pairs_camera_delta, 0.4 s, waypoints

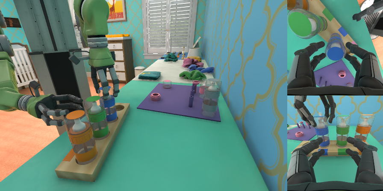R -245 52 471, 99 14 -9, -14 41 -90, 61, tips 19 -39 147, 18 38 146, -18 38 147, -18 -39 147. L -133 -14 486, 5 92 40, -58 -30 76, 54, tips 18 35 147, 18 -35 147, -18 -34 147, -18 35 146. Base. Camera 322, -5 -91 -40

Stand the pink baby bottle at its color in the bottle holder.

R: position x=+0 y=+0 z=+0 grip=+1 thumb thumb_x=+0 thumb_y=+0 thumb_z=+0 index index_x=+0 index_y=+1 index_z=+0 middle middle_x=+0 middle_y=+0 middle_z=+0 ring ring_x=+0 ring_y=-1 ring_z=+0 | L: position x=+6 y=-37 z=-12 grip=-1 thumb thumb_x=+0 thumb_y=+0 thumb_z=+0 index index_x=+0 index_y=-1 index_z=+0 middle middle_x=+0 middle_y=+0 middle_z=+0 ring ring_x=+0 ring_y=+0 ring_z=+0 | base forward=+0 left=+0 turn_left=+0.0
